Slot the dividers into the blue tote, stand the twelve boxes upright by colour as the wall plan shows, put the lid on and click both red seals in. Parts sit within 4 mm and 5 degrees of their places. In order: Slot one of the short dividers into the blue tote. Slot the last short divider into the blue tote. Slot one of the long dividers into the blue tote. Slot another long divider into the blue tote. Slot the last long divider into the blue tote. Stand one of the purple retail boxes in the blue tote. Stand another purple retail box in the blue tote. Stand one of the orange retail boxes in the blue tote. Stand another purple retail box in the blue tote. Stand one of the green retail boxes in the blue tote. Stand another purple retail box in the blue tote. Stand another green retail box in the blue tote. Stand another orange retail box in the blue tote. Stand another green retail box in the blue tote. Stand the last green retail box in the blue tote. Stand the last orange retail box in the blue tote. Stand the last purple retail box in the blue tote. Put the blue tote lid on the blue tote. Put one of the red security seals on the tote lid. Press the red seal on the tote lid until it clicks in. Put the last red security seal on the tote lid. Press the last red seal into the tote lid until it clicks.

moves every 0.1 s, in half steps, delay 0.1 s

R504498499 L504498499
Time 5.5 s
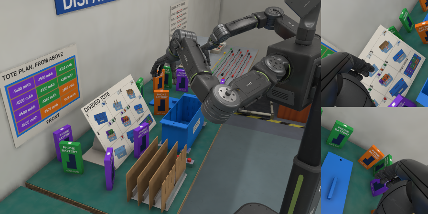C528 R561636635500600500432500573081t513490603i518589604m503590605r489590602l476588586e649577641 L510615527500600500568500427080t513510603i518411604m503410605r489410602l476412586e549602445

B500499504
B500498513
B499496526
B498494538
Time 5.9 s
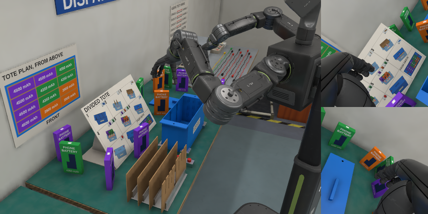C528 R557636633500600500429500570081t513490603i518589604m503590605r489590602l476588586e645577642 L510615522500600500571500429080t513510603i518411604m503410605r489410602l476412586e553602442

R504498499 L504498499 B498492550
B498490560
B498489569
R502500501 B498488575
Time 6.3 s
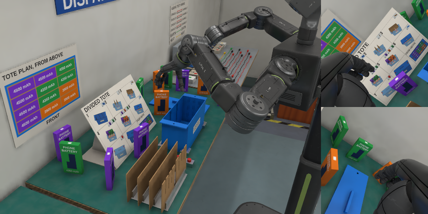C528 R544636618500600500418500558081t513490603i518589604m503590605r489590602l476588586e629577641 L516615501500600500581500442080t513510603i518411604m503410605r489410602l476412586e571602429

B498488579
B498487580
B498487579
B498488575
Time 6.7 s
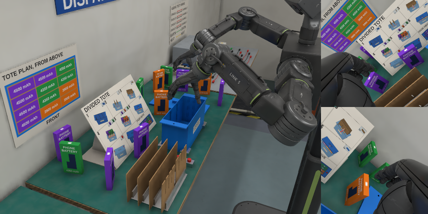C528 R530636594500600500407500538081t513490603i518589604m503590605r489590602l476588586e608577636 L529615474500600500592500462080t513510603i518411604m503410605r489410602l476412586e599602416

B498489570
B498490562
B498492552
B498494540
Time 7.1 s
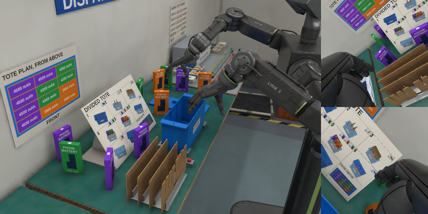C528 R523636573500600500402500520081t513490603i518589604m503590605r489590602l476588586e592577628 L544615455500600500598500479080t513510603i518411604m503410605r489410602l476412586e623602411

B499496528
B499497515
hold
hold
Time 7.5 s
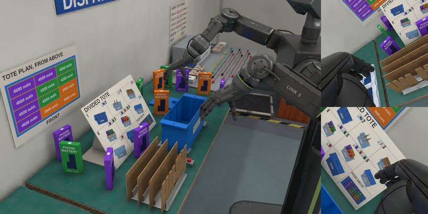C528 R522636566500600500401500515081t513490603i518589604m503590605r489590602l476588586e587577626 L549615450500600500599500485080t513510603i518411604m503410605r489410602l476412586e631602410

hold
hold
hold
hold
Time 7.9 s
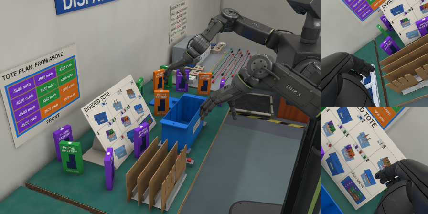C528 R522636567500600500401500515081t513490603i518589604m503590605r489590602l476588586e587577626 L549615450500600500599500485080t513510603i518411604m503410605r489410602l476412586e631602410

Li501500500r500509501l500502501
Lm501500500r500536496l502520506
Li502500500m502500500r502554473l505545497
Lr502544457l506551473
Lr502520462l504533460
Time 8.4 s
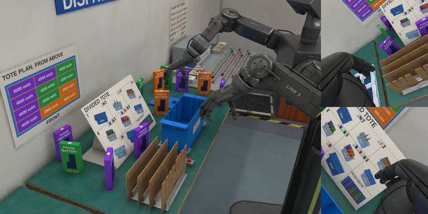C528 R522636567500600500401500515081t513490603i518589604m503590605r489590602l476588586e588577626 L549615450500600500599500485080t513510603i519411604m505410605r490458588l479446589e631602410

hold
Ll500500488
Li500501500r500499496l500499496
R506494515 Lt500494501i500509501m500506500
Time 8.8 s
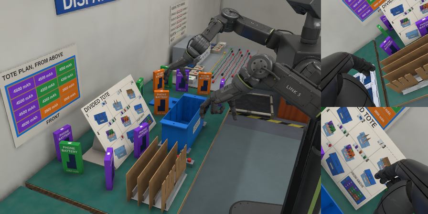C528 R522636567500600500401500515081t513490603i518589604m503590605r489590602l476588586e587577626 L549615450500600500599500485080t513511603i520411604m505410605r491467559l482468552e631602410

R511486537 Lt500489501i500514501m500512500
R516474566 Lt500489501i500514501m500512500r500500499
R522464591 Lt500488500i500512500m500512500
R526456609e561488576 Lt500488500i500511500m500512500
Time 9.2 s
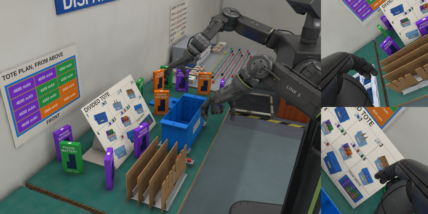C528 R523633573500600500401500515081t513490603i518589604m503590605r489590602l476588586e592576633 L549615450500600500599500485063t513500605i520426606m505422605r491466556l482467550e631602410

R528452619e572488579 Lt500488500i500510500m500512500
R528450619e576492577 Lt500488500i500505500m500512500
R528452617e574498569 Lt500491500i500506500m500505500
R525456605e567502558 Lt500497500m500505500
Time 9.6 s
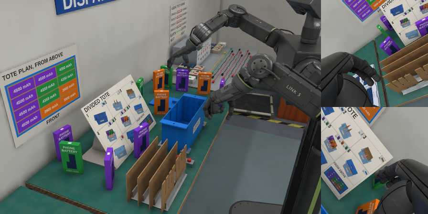C528 R527626592500600500401500515081t513490603i518589604m503590605r489590602l476588586e604575646 L549615450500600500599500485036t513485605i520437606m505437605r491466556l482467550e631602410

R521464590e556506546 Lt500497500
R515476562e538506530 Lt500491499i500505499m500506499r500500499l500500499
R508486535500500500500e520504516 Lt500498500i500500499m500501500r501500500
Re507498504 Li500499500r501500500
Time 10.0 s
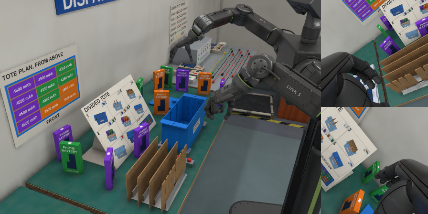C528 R530620605500600500401500515081t513490603i518589604m503590605r489590602l476588586e612576652 L549615450500600500599500485024t513479604i520442605m505442605r492466555l482467550e631602410

Lr500500501l501500500
Lr499500500
hold
hold
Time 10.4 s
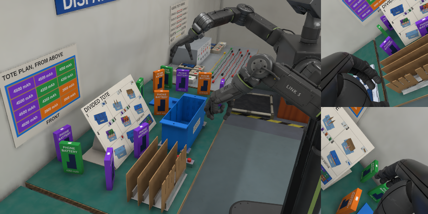C528 R530620606500600500401500515081t513490603i518589604m503590605r489590602l476588586e612575652 L549615450500600500599500485028t513481605i520440605m505441605r491466556l482467550e631602410

hold
R504498501 L505498503
L505496503
hold
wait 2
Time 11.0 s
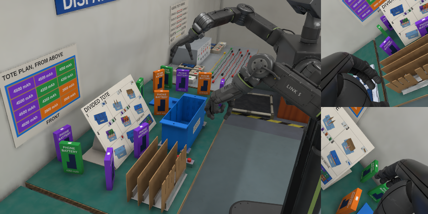C528 R531620606500600500401500515081t513490603i518589604m503590605r489590602l476588586e612575652 L550614450500600500599500485028t513481605i520440605m505441605r491466556l482467550e631602410

R502498501
hold
L502502500
L501506498500498500500
L499510494502498501500
L497516495502496501500e500520502
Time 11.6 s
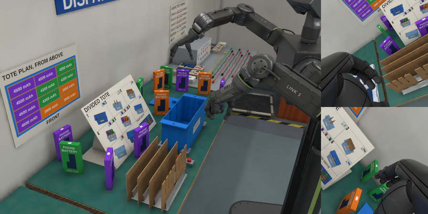C528 R531620606500600500401500515081t513490603i518589604m503590605r489590602l476588586e612575652 L549615450500600500599500485028t513481605i520440605m505441605r491466556l482467550e631602410

L494522493505496503500e500528502
L493526496505496503500e499536502
L487532499507496503500e497538503
L483536508507498503500e489542505
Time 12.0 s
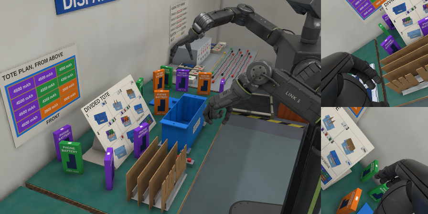C528 R531620606500600500401500515081t513490603i518589604m503590605r489590602l476588586e612575652 L548619449499600503599502487028t513481605i520440605m505441605r491466556l482467550e631607410

L479540515509500504500e483544508
L473542527509502504500e472552513
L470542540510506506500e465552517
L465540553508508506500e457550518
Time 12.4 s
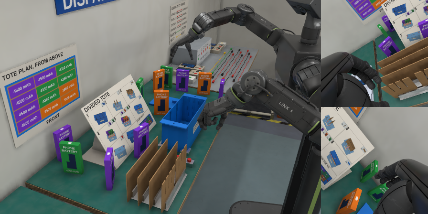C528 R531620606500600500401500515081t513490603i518589604m503590605r489590602l476588586e612575652 L543626452497600508599504487028t513481605i520440605m505441605r491466556l482467550e627615412

L464536566506512507500e449544520
L463528577504516507500e442538522
L462522583502518510500e436532525
L464514589500520510500e436526525
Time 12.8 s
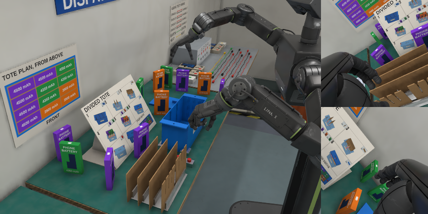C528 R530620606500600500401500515081t513490603i518589604m503590605r489590602l476588586e612575652 L537632463494599511598508480028t513481605i520440605m505441605r491466556l482467550e619621415

L465508588498520511500
L471502587496520511500e437510527
L476500580495520512500e441504526
L480496573494518510500e446498523
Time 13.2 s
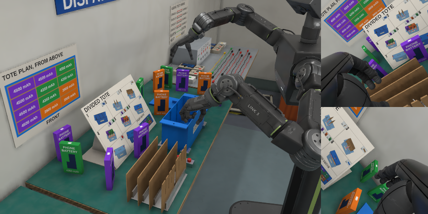C528 R530620606500600500401500515081t513490603i518589604m503590605r489590602l476588586e612575652 L531633477490599509594512469028t513481605i520440605m505441605r491466556l482467550e608623420

L486496561494516510500e455494519
L489494548496512507500e464492515
L494496534497508505500e474494512
L497496521499506504500e483496508
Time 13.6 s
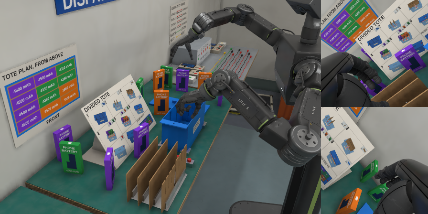C528 R530620606500600500401500515081t513490603i518589604m503590605r489590602l476588586e613575652 L528633486487599507591515461028t513481605i520440605m505441605r491466556l482467550e602622422

Le493498504
hold
hold
hold
hold
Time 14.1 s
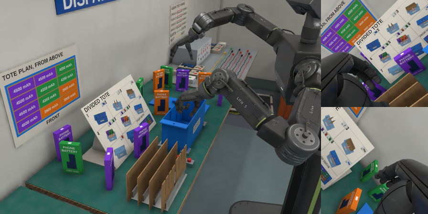C528 R531620606500600500401500515081t513490603i518589604m503590605r489590602l476588586e613575652 L528632487486599507590516460028t513481605i520440605m505441605r491466556l482467550e601622423

hold
hold
hold
L501498498
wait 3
L502504501
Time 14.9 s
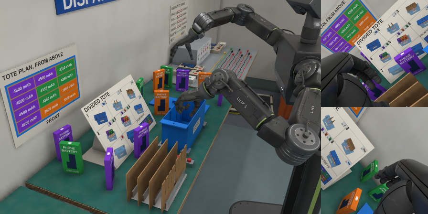C528 R531620606500600500401500515081t513490603i518589604m503590605r489590602l476588586e613575652 L528632487486599507590516460028t513481605i520440605m505441605r491466556l482467550e601622422

L502522501e505498497
L504546501e515500492
L504578499
L504606499
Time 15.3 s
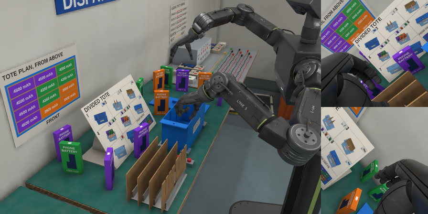C528 R531620606500600500401500515081t513490603i518589604m503590605r489590602l476588586e613575652 L528639487486599507590516460028t513481605i520440605m505441605r491466556l482467550e603622421

L504624499498500500500
L502628501
L504614501
L504592501
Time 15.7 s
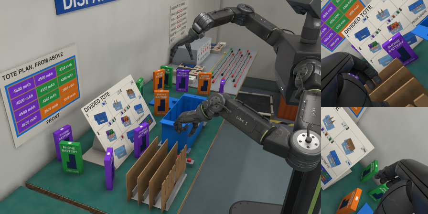C528 R531620606500600500401500515081t513490603i518589604m503590605r489590602l476588586e613575652 L528659487486599506590516460028t513481605i520440605m505441605r491466556l482467550e608627421

L504558501
L504530501
hold
hold
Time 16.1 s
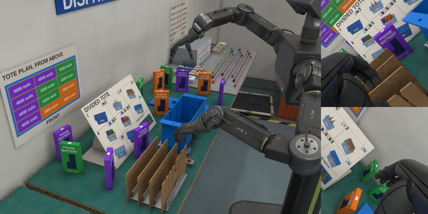C528 R531620606500600500401500515081t513490603i518589604m503590605r489590602l476588586e613575652 L528666487486599506590516460028t513481605i520440605m505441605r491466556l482467550e609630422

hold
hold
L501526504t500494500i500505500m500505500
L499554506500498500500
L500572508i500505500m500505500
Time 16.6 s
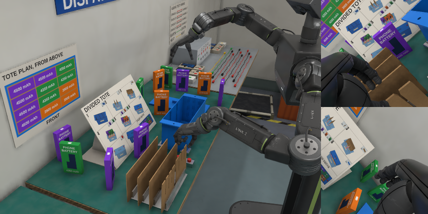C528 R531620606500600500401500515081t513490603i518589604m503590605r489590602l476588586e613575652 L528670488486599506590515460020t513477605i520444605m505444605r491466556l482467550e609632423

L501566506t500495500i500505500m500505500
L502544501t500496500i500505500m500505500
Lt500495500i500506500m500505500
Lt500495500i500506500m500505500
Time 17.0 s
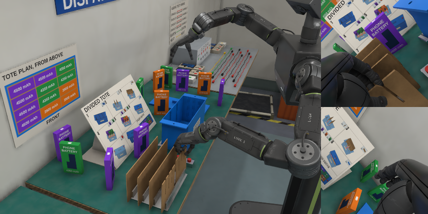C528 R530620606500600500401500515081t513490603i518589604m503590605r489590602l476588586e613575652 L527679488486599506591515460009t513472605i520450606m505450605r491466556l482467550e610636425

L502500501t500495500i500506500m500505500
Lt500495500i500506500m500506500
Lt500495500i500505500m500505500
Lt500494497i499504498m500503498
